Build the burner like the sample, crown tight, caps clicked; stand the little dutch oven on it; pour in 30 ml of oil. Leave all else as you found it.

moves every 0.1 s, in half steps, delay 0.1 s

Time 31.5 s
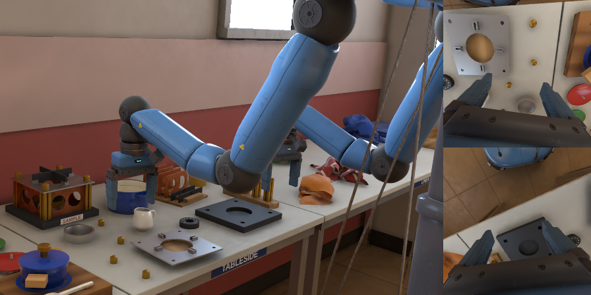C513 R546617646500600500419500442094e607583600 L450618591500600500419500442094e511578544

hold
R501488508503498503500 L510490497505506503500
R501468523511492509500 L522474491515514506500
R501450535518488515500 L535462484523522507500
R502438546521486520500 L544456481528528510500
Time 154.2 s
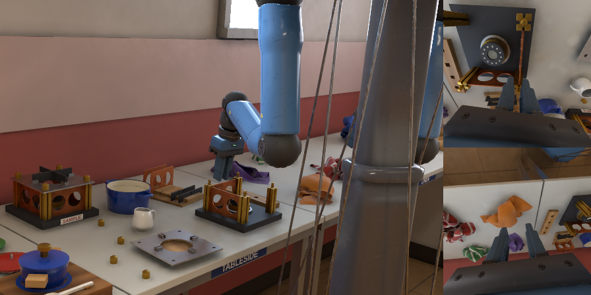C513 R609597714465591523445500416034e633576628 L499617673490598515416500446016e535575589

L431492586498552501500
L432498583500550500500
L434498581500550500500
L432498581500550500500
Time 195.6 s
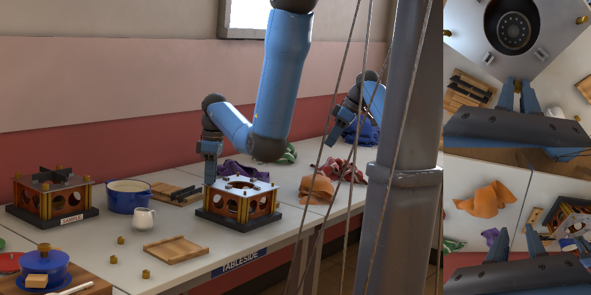C513 R591597712461591515465500407034e633576632 L497624672500600500481500402017e530575600

L500522500500500500500
L500528500
L500530500
L497502503
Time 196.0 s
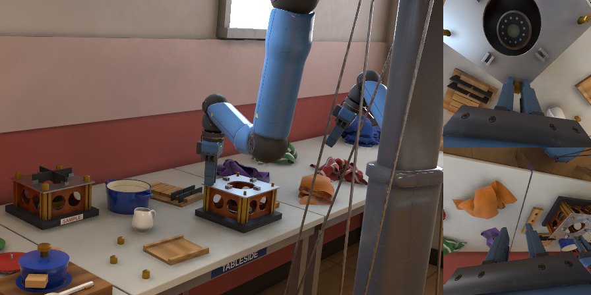C513 R591597711461591515465500407034e633576632 L497625672499600500481500402017e530575600

L499502503
hold
hold
hold
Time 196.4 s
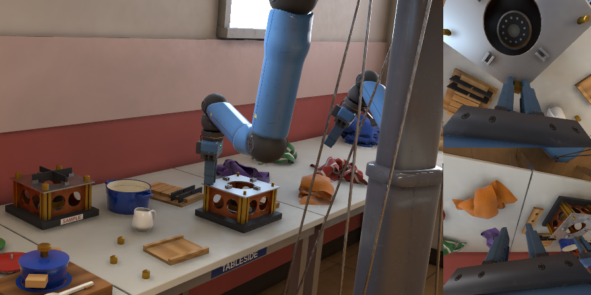C513 R591597712461591515465500407034e633576632 L496625672500600500481500402017e530575600

hold
L498500501
hold
hold
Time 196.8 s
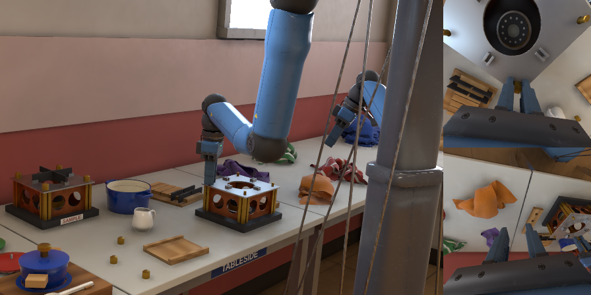C513 R591597712461591515464500407034e633576632 L496625672500600500481500402017e530575600

hold
hold
L500500500
hold
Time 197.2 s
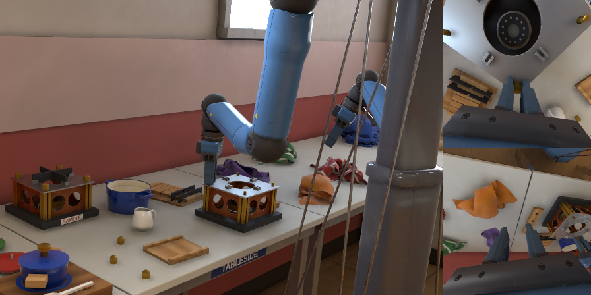C513 R591597712461591515465500407034e633576632 L496625672500600500481500402017e530575600

hold
hold
L500500500500500500510
L500500500500500500508
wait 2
